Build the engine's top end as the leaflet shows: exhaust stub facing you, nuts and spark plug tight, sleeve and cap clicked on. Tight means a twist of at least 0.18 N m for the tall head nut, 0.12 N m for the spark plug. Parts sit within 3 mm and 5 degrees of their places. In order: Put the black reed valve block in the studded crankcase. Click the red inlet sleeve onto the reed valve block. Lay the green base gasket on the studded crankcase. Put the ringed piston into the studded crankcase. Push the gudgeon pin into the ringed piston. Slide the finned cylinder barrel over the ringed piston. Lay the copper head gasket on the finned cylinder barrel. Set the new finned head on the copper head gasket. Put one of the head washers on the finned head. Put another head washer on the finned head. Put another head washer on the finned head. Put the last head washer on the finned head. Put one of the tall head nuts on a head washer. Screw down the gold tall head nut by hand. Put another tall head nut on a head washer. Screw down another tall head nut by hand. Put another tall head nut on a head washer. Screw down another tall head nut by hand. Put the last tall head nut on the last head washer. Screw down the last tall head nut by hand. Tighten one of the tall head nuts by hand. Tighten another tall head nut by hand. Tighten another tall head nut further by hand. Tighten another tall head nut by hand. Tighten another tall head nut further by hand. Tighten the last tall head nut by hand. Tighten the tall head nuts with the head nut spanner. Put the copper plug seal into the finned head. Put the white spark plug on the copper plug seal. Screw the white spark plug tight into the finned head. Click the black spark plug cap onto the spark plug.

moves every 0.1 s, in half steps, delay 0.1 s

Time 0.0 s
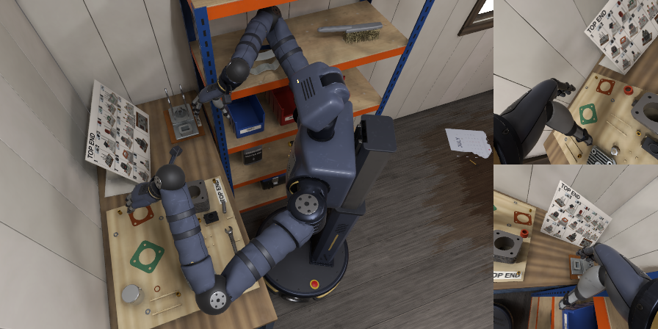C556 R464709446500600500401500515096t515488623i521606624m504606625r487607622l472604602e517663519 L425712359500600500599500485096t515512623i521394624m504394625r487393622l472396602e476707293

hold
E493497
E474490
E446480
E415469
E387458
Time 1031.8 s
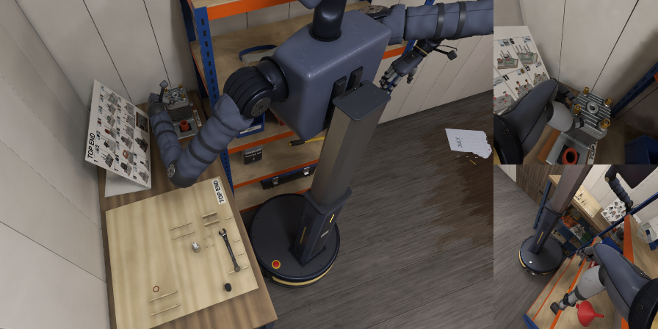C556 R647723491500600500412500452096t515488623i521606624m504606625r487607622l472604602e669623449 L410738496536567565587500451017t515476625i515431626m507457574r490460566l478461559e447701379

hold
hold
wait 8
Lt499495500i500506500
hold
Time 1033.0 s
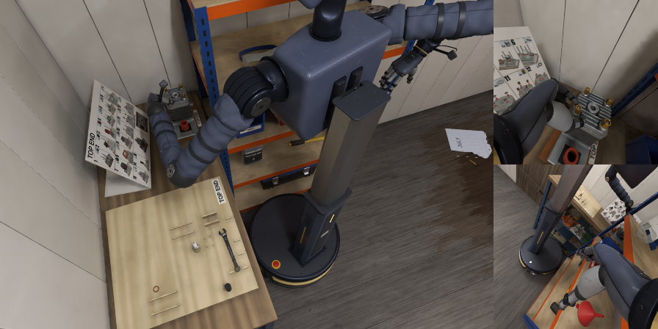C556 R647723491500600500412500452096t515488623i521606624m504606625r487607622l472604602e669623449 L410738495536567564587500451017t515476625i515431626m507457574r490460566l478461559e447701379

Lt500494500i501507500
Lt501495500i501507500
Lt500495500i500507500
Lt500495500i500507500
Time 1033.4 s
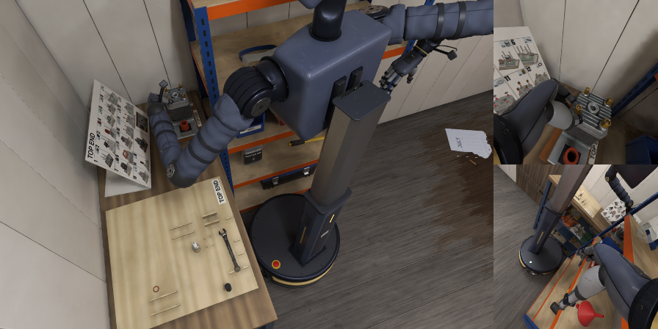C556 R647723491500600500412500452096t515488623i521606624m504606625r487607622l472604602e669623449 L410738495536567564587500451007t515469625i516439626m507457574r490460566l478461559e447701379

Lt500495500i500502499
Lt500498500i501503499
L502500501t500495498i501509497m500500499r500499499
Lt501491497i502514496m500500497r500500497l501499498
Lt501490496i502515495l501499497
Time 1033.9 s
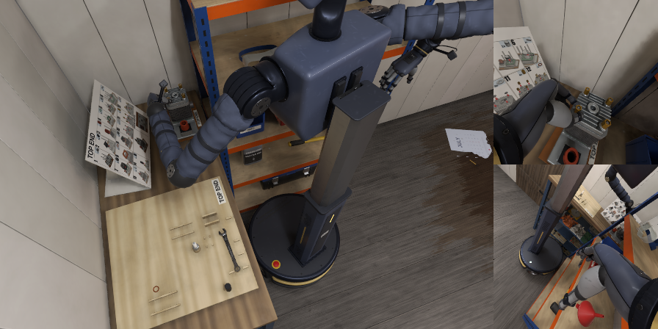C556 R647723491500600500412500452096t515488623i521606624m504606625r487607622l472604602e669623449 L410738495536567564587500451002t515466625i516441626m507457574r490460566l478461559e447701379

Lm500500497r500500497
R502500500 Li502513496m500500497r500500497l501500498
Lm500500497r500500497l501500498
Lm500500497r500500497l500500498
hold
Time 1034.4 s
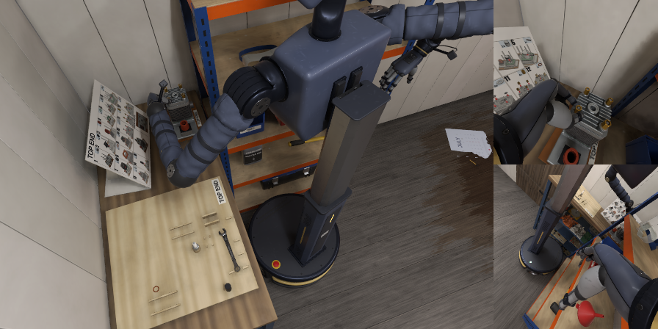C556 R647723491500600500412500452096t515488623i521606624m504606625r487607622l472604602e669623449 L410738496536567564587500451001t515465624i516442626m507456569r490460561l479460555e447701379

Lm500500497r500499497l500500498
hold
Lm500500497r500499498l500499498
hold
Lm500499498r499499499l500499499
Lt502484495i504519493
Lt503477491i505526488r500498499
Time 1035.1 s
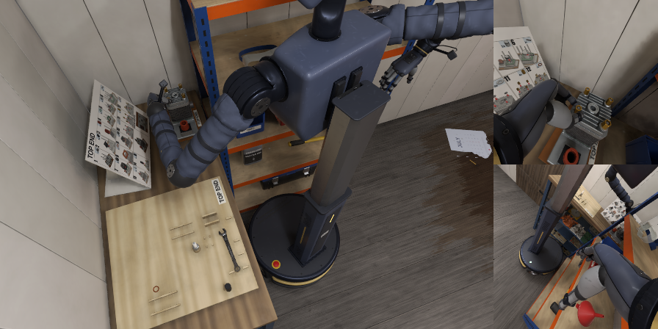C556 R647723491500600500412500452096t515488623i521606624m504606625r487607622l472604602e669623449 L410738496536567565587500451002t515465624i516442626m507455564r490459557l478459552e447701379

Lt503476491i504527488
Lr500499499l500499499
hold
Lm500500499
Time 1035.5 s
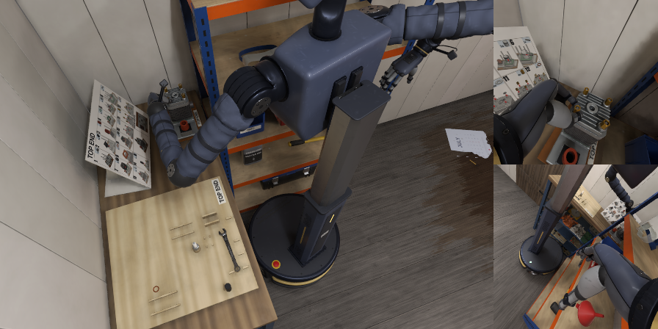C556 R647723491500600500412500453096t515488623i521606624m504606625r487607622l472604602e669623448 L410738496536567564587500451000t514464624i516443626m507455563r490457556l477458551e447701380

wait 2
Lt507468484i507535480
Lt507465481i508538477l501500500
Lt507465481
Li508538477
hold
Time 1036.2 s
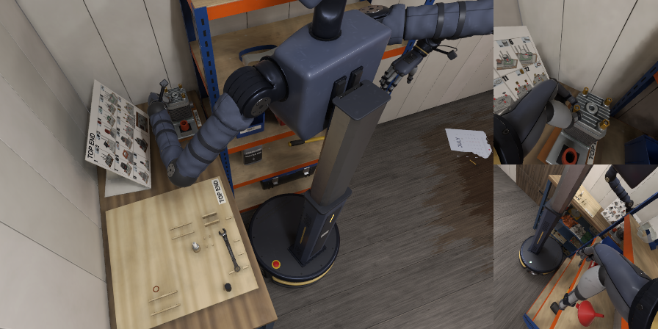C556 R647723492500600500412500453096t515488623i521606624m504606625r487607622l472604602e669623448 L410738496537567564587500451000t514463623i516444626m507455563r490457556l477458551e447701380

L494498491t505468483
R497498497 Lt503471484i507533478
L484506483t503474486i506531480
L480506484
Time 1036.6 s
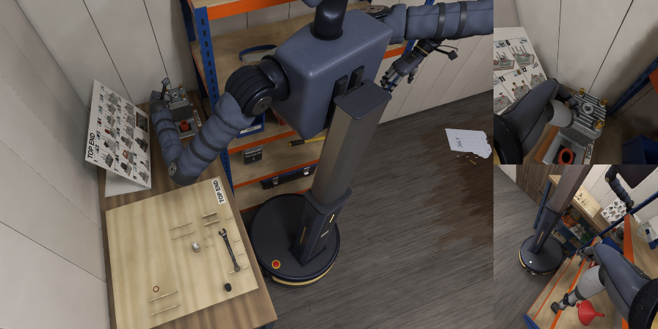C556 R648723492500600500412499453096t515488623i521606624m504606625r487607622l472604602e669623448 L412737497537567564587500450000t512454620i518456622m507455563r490457556l477458551e447702380

R491496498 L491502498500500500500t505510505i498491505m499501512r500503510l502503509
Lt505499501i497485509m499501511r500503509l502503508
Lt506486494i499497501m500500505r500501504l501501504
L493502504500500500500t509473485i503513487m500500497r500500497l501499498
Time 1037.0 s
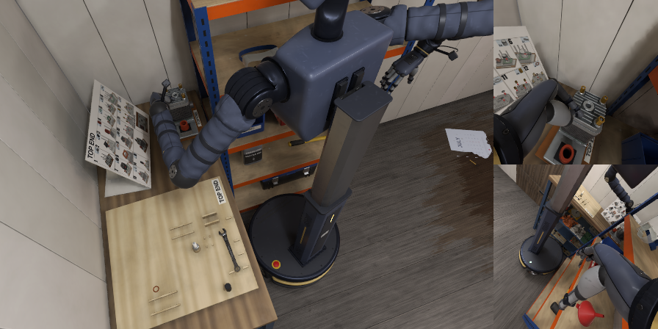C556 R647723491500600500412500452096t515488623i521606624m504606625r487607622l472604602e669623449 L413737496537567565587500450000t510453621i520467618m506457572r490460563l479461557e448702379

Lr500500497
R498500500 L489500505i502508493m500500497r500500497l500500498
Li501502500m500500497r500500497l500500498
Ll500500498
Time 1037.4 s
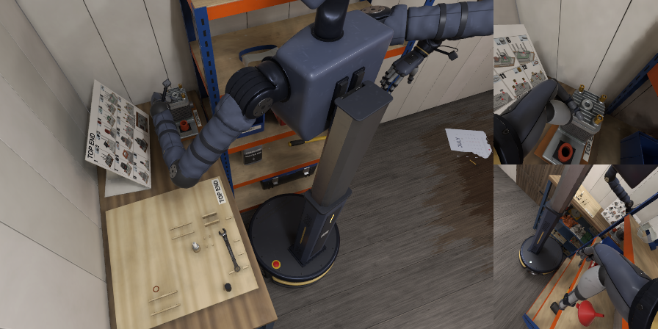C556 R648723491500600500412500452096t515488623i521606624m504606625r487607622l472604602e669623449 L414737496538567564587499450000t510448619i522475610m506456569r490460561l479460555e448702380

Lt509479488i500502500
Lt507492496i498489506m500500501r500500501l500500501
Lt505513503i495469512m500502504r500500504
R495498503 L484502504t503525505i495460512m500502505r500500507l501501505
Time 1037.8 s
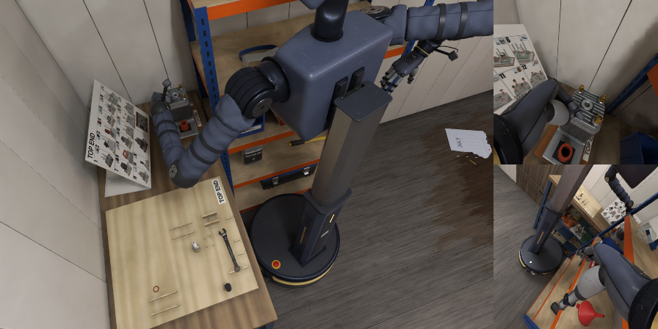C556 R648723491500600500412500452096t515488623i521606624m504606625r487607622l472604602e669623449 L414737496538567564587499450000t510450619i521472613m506456567r491460559l478460554e448702380

Lt503524504i496465509m500500506
Lt506518504i496467509r500500502l500500502
Lt504507501i495471506m500499501r499500501l500500502
R493498504 L489512496i495469505m500499500l500500501
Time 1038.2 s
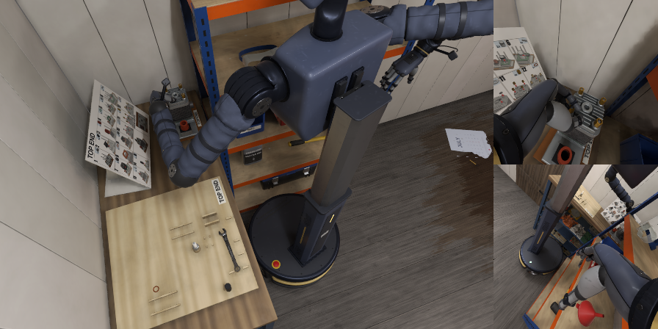C556 R648723491500600500412500453096t515488623i521606624m504606625r487607622l472604602e669623449 L413736497537566565587500450003t512472624i518451620m506457573r491460565l479461558e448702380

Li498492501
Li500505500
R505500497 L504498501i501509500
hold
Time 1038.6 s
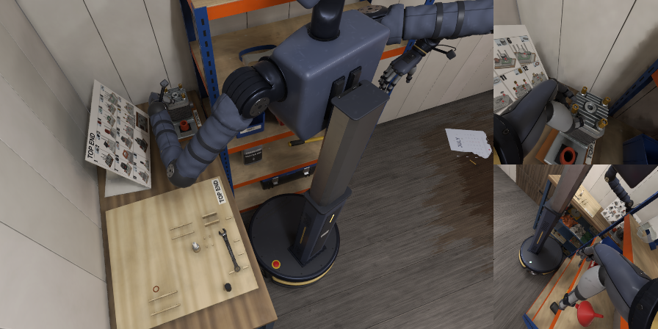C556 R646723492500600500412500452096t515488623i521606624m504606625r487607622l472604602e669623449 L411738497538567565587499450021t515476624i514424626m506456574r490460566l479461559e447702380

hold
hold
R496500501
L498500500
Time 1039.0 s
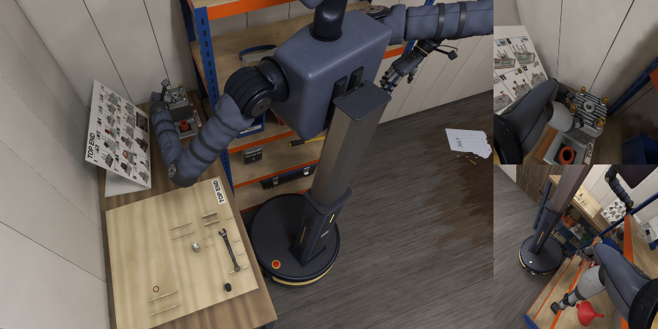C556 R647723491500600500412500452096t515488623i521606624m504606625r487607622l472604602e669623449 L412737497537567565587500450018t515476624i515430626m506456574r490460566l479461559e448702380

hold
hold
hold
hold
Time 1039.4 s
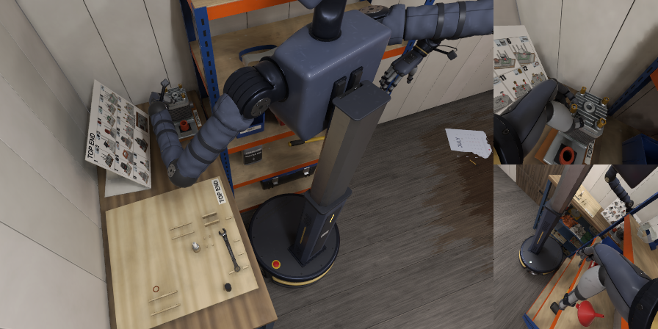C556 R647723491500600500412500452096t515488623i521606624m504606625r487607622l472604602e669623449 L412737497537567565587500450018t515476624i515430626m506456574r490460566l479461559e447702380

hold
hold
L494500493498490500500
L489500488499480502500
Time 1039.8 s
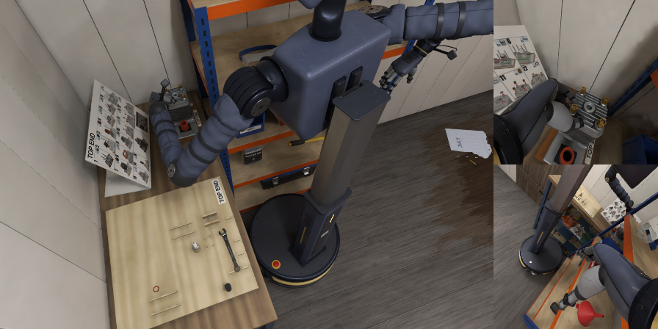C556 R647723491500600500412500452096t515488623i521606624m504606625r487607622l472604602e669623449 L412738497537567565587500450018t515476624i515430626m506456574r490460566l479461559e447702380

L494502491500486502500
L497502497500494500500
hold
hold
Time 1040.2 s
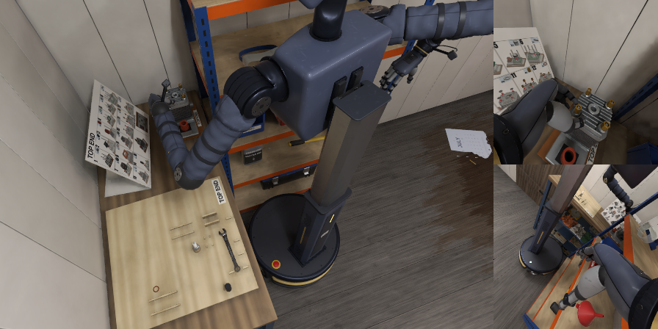C556 R647723491500600500412500452096t515488623i521606624m504606625r487607622l472604602e669623449 L410738495531567568591500459018t515476624i515430626m506456574r490460566l479461559e452705380

hold
hold
hold
hold
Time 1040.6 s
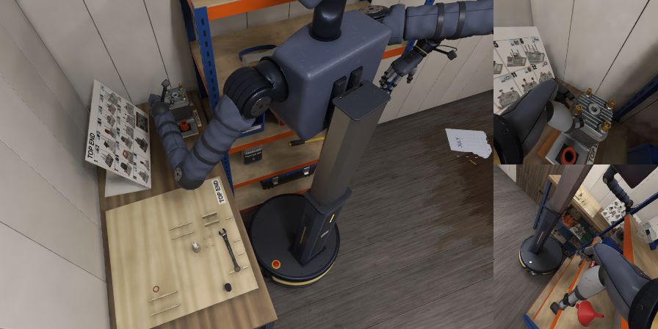C556 R647723491500600500412500452096t515488623i521606624m504606625r487607622l472604602e669623449 L410738495531567567591500459018t515476624i515430626m506456574r490460566l479461559e452705380

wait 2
Lt500495500i500507500
hold
Lt500495500i501508500
Lt500495500i501508500
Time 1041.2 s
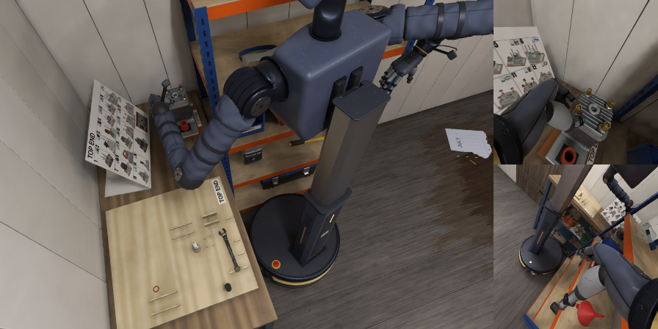C556 R647723491500600500412500452096t515488623i521606624m504606625r487607622l472604602e669623449 L410738495531567567591500459012t515472625i515435626m506456574r490460566l479461559e452705380

Lt500496500i501507500
Lt500495500i500504499
Lt500495500i500502499
Lt500495500
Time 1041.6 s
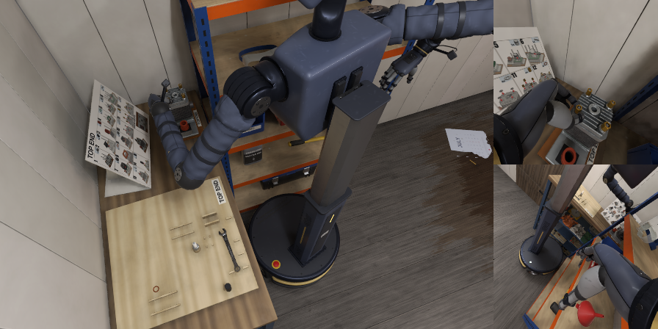C556 R647723491500600500412500452096t515488623i521606624m504606625r487607622l472604602e669623449 L410738495530567567591500459004t515467625i516441626m506456574r490460566l479461559e452705380

Lt500497499i501507499
Lt501493497i502512496m500500498r500499498l500500499
Lt501489496i503517494m500500497r500500497l501500497
Lt501488496m500500497
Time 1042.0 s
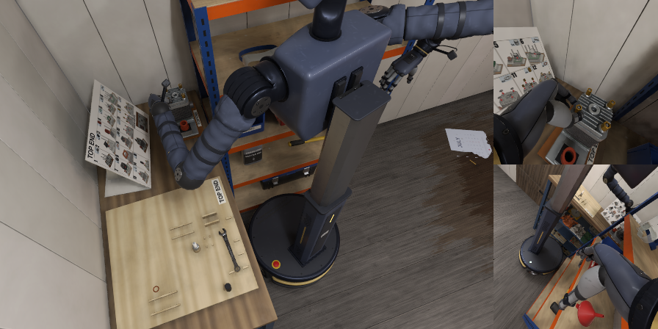C556 R647723491500600500412500452096t515488623i521606624m504606625r487607622l472604602e669623449 L410738495530567567591500459002t515465624i516441626m506456574r490460565l478461559e452705380

Lm500500497r500500497l501499497
Lm500500497r500500497
Lm500500497l500500498
Lm500500497r500499497l500500498
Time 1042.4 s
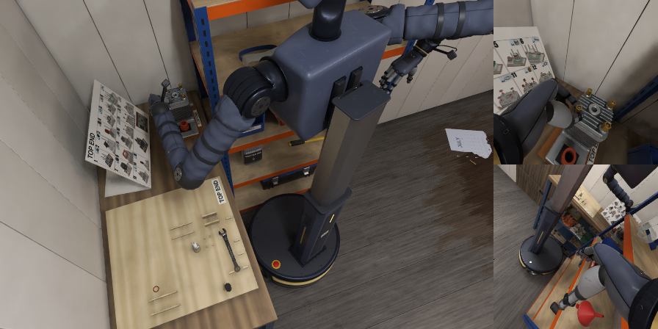C556 R647723492500600500412500452096t515488623i521606624m504606625r487607622l472604602e669623449 L410738495530567567591500459001t515465624i516442626m506456569r490460561l479460555e452705380

hold
Lm500500497r500499497l500499498
hold
Lm500500497r500499498l500499498
hold
L502498500500510500500t502479492i504523490r500498500
L500498502500526500500t504468485i507534482
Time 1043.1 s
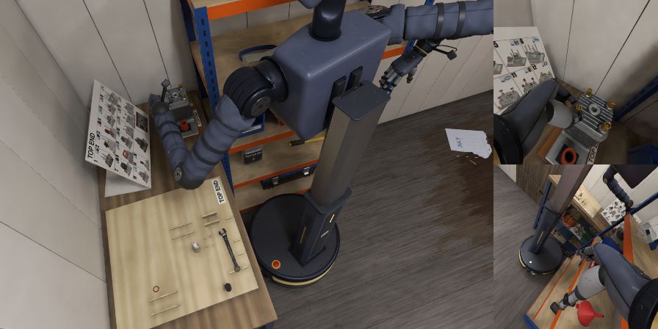C556 R647723492500600500412500452096t515488623i521606624m504606625r487607622l472604602e669623449 L410738495530567567591500459001t515465624i516442626m506456564r490459557l478459551e452705380

L499500502500534500500t504467483i508536480r500499500
L499500502500536500500t503469484m500499500l500499500
L499502506500538498500i507532481r499500499
L500502508500538498500t501469484m499500499
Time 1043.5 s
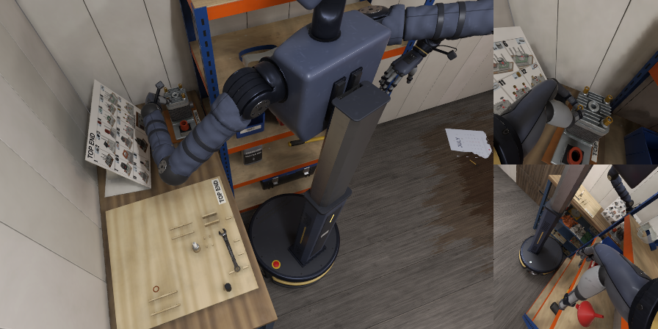C556 R647723491500600500412500452096t515488623i521606624m504606625r487607622l472604602e669623449 L409738495544568559580500441000t519462623i516446625m507455564r490457557l477459551e441695380

R503502503 L507502511500530500500i507532481
L512502509500516500500
Lt508475487i507532481
Lt508482491
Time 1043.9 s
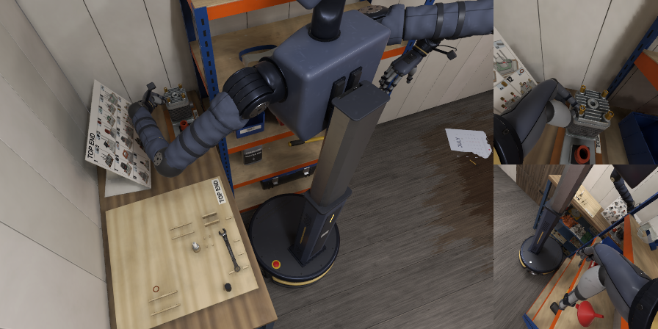C556 R647723491500600500412500452096t515488623i521606624m504606625r487607622l472604602e669623449 L407737495555568550567500426000t511448618i517449624m506455563r490457556l477458551e438694385

hold
L518498496t508490495i504521488r500499499
L507494496500500500500t508497499i503515493l501500499
hold
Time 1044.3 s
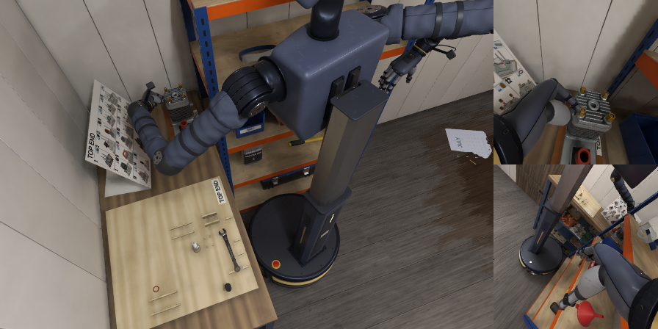C556 R646723492500600500412500453096t515488623i521606624m504606625r487607622l472604602e669623449 L407738496555567549567500426000t509447617i518452623m506454562r490457556l477458551e438694386

Lt508496499l501500500
Ll501500500
hold
L503498497500500500500t509496499i503515493
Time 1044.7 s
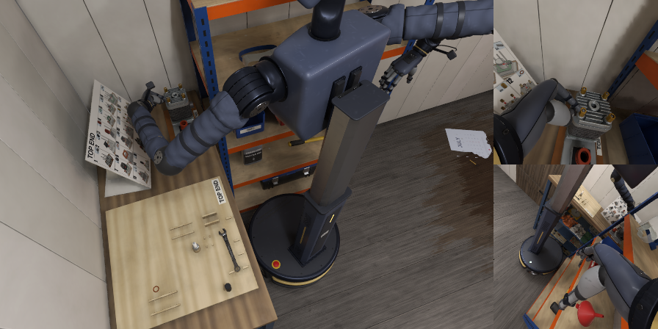C556 R647723492500600500412500453096t515488623i521606624m504606625r487607622l472604602e669623449 L407737496554568550567500426000t508449618i517452624m506455563r490456555l477458551e438694386

Lt508497500i502514494
L506496499
Lt508496499i502514493
Lt506496499
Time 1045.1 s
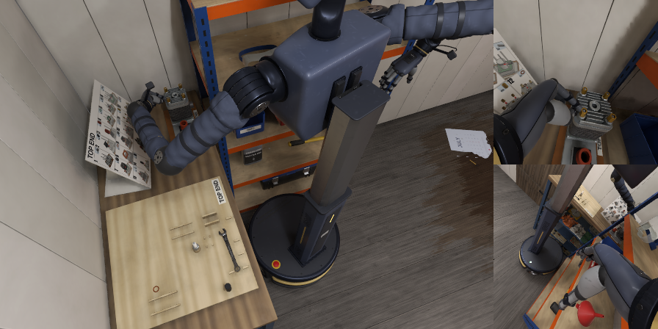C556 R647723492500600500412500452096t515488623i521606624m504606625r487607622l472604602e669623449 L406737495554568550568500427000t510449619i520452624m506455563r490456555l478458551e438694386

hold
Lt508495499
hold
L505500497
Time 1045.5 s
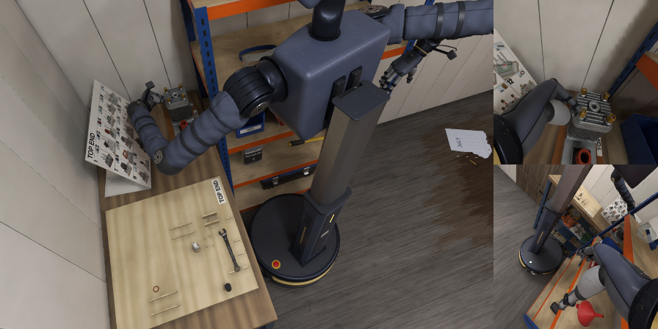C556 R647723492500600500412500452096t515488623i521606624m504606625r487607622l472604602e669623449 L406737496554568550568500426000t508449619i517453624m506455563r490456555l478458551e438694386

Lt508501501i501506497m500500502r500501502l500501501
Lt507515504i499491501m500501507r500503506l501501503
Lt507525505i498480502m500501506r500503509l501503506
Lt507525505i498479502m500501508r500501505l501501505
Lt507519503r500500502l500501503
Lr500500502l500500502
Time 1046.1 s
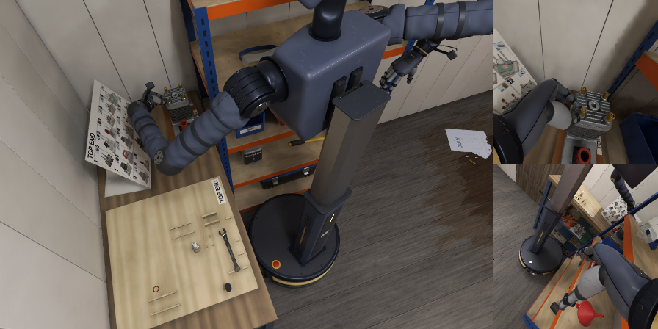C556 R647723491500600500412500452096t515488623i521606624m504606625r487607622l472604602e669623449 L407737495555568550567500426008t513469624i516436625m506456570r490460563l478461556e438694386

Lt500502500m500500502
Lr500500502l501500502
hold
Lr500500501
